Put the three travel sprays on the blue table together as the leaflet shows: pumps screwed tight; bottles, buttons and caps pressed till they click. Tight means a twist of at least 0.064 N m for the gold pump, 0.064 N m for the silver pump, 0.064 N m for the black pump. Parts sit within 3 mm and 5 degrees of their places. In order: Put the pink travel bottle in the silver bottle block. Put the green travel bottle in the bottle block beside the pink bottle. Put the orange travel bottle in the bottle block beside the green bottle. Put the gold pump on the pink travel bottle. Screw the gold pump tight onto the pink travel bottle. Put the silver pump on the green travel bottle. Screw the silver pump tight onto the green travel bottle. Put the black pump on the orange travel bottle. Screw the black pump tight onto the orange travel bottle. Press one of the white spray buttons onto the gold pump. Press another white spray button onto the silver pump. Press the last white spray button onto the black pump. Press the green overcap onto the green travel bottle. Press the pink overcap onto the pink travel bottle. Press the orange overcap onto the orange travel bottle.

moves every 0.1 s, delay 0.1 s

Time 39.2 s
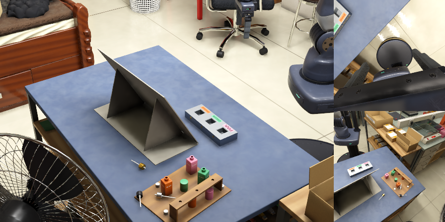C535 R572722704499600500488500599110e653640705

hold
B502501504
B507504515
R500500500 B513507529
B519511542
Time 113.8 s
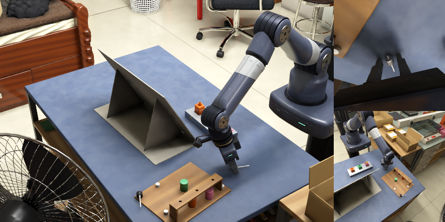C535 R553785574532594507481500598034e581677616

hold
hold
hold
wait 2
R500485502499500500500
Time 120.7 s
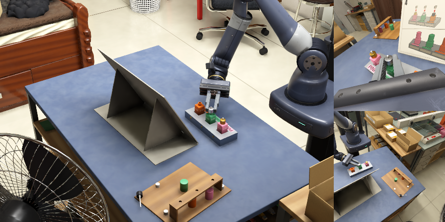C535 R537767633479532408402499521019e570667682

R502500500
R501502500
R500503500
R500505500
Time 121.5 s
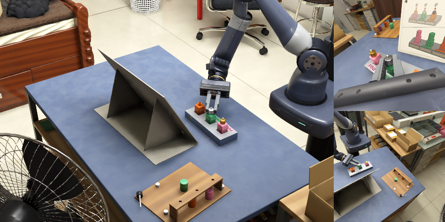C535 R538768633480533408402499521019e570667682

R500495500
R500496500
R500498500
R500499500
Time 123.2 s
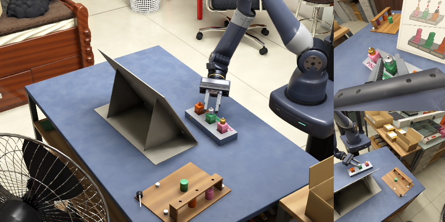C535 R537768633481546413402494519031e576661679

R500500500518496503500
R500500500518495502500
R501500500518495501500
R501501500518495501500
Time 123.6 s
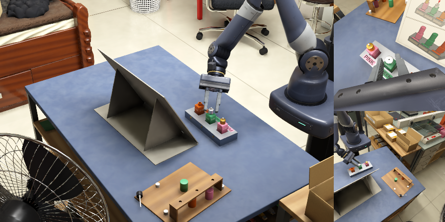C535 R537768633484568428401487510031e586654672

R500502501518494501500
R500501501518494500500
R500501501518494500500
R501501500518493500500
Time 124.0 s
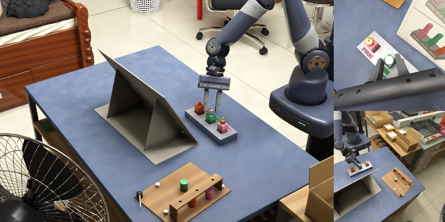C535 R537768633489585448401485497031e592650666

R500501500517493499500
R500501501517493499500
R501501502517493499500
R501501501517493498500
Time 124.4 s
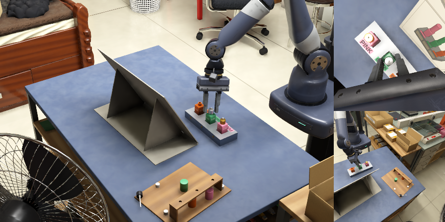C535 R537769633494596471402489483031e595649660

R500501501517493498500
R500501501514494498500
R501501501511492498500
R501500501506476499500
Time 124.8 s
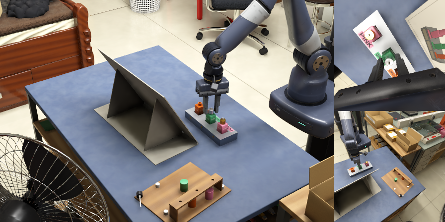C535 R537769633498600494404497472031e594650655

R501500500502458500500
R501500501500450500500
R501500501499449500500
R500499501499449500500
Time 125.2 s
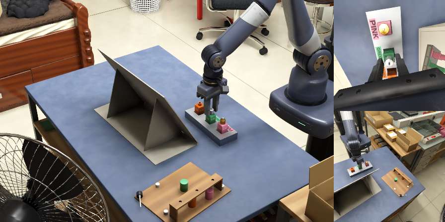C535 R538769633500600500432500426031e593651653

R500499500500452500500
R500500500500470500500
hold
hold
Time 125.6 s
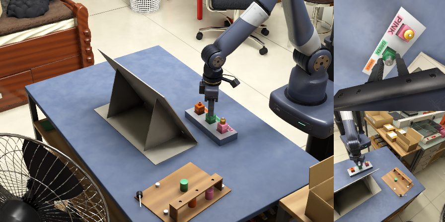C535 R538769633500600500491500400031e593651653

R501499501500500500500
hold
R500500500500500500469
R500500500
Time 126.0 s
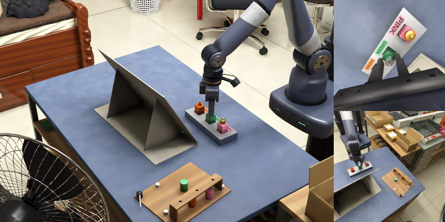C535 R538769633500600500492500400031e593651653

hold
hold
R500500500500504500500
R500500500500523500500
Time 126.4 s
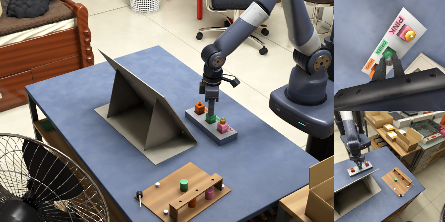C535 R538769633500600500491500400019e593651653

R500499500500542500500
R500499500500550500500
R500500500500553500500
R500500500500553500500
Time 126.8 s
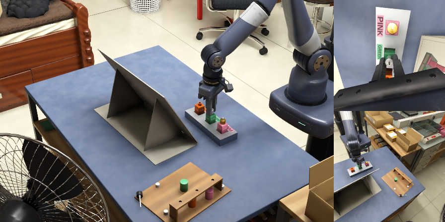C535 R538769633500600500434500425019e593651653

R501500500500553500500
R500499500500553500500
R500499500501552500500
R500499500501552500500
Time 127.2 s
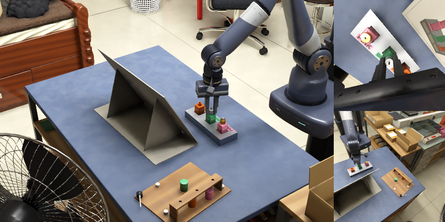C535 R538770634500600500400500495019e593651653

R500499500500553500500
R500499500500553500500
R500499500500553500500
R500499500500553500500
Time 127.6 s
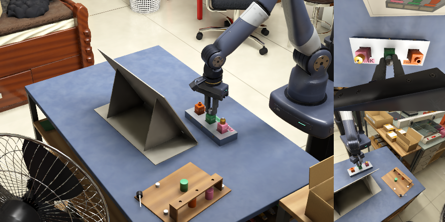C535 R538770634500600500428500569019e593651653

R500499500500553500500
R500499500500553500500
R500499500500553500500
R500499500501553500500
